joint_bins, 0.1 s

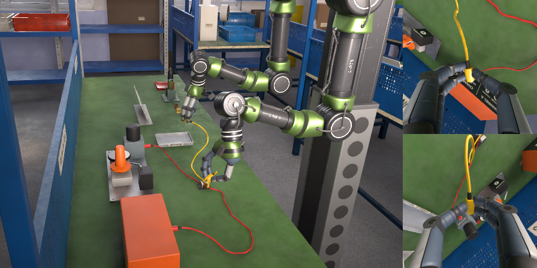R joints 1 -11 122 -20 -112 -61, 425 -225 1012, 35 25 -90, 49 78 40, 8, tips 0 -12 144, 12 13 146, -12 13 146. L joints -2 -8 116 -19 -110 -60, 447 204 992, 33 -27 -91, -45 80 -40, 7, tips 0 11 143, 12 -15 144, -12 -12 147. Torso joints 787. Base. Camera 750 1144 1571, -25 -88 -41, -97 26 4

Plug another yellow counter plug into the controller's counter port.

117 135 113 117 128 124 0 128 128 128 128 128 128 128 128 128 125 135 108 121 141 115 0 128 128 128 128 128 128 128 128 128 128 128 128 128
